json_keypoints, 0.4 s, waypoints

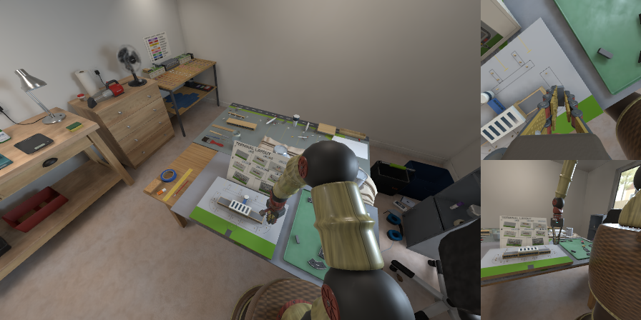R 475 74 123, 0 -1 -100, -79 -61 1, 13. Base. Camera 56 202 1052, 67 8 -73, 12 -99 0
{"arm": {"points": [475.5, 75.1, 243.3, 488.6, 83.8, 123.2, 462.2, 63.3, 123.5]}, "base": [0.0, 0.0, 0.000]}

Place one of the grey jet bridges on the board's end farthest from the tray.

{"arm": {"points": [571.9, 184.6, 242.3, 581.0, 195.5, 122.3, 563.8, 174.5, 122.2]}, "base": [0.2, 0.2, 0.000]}
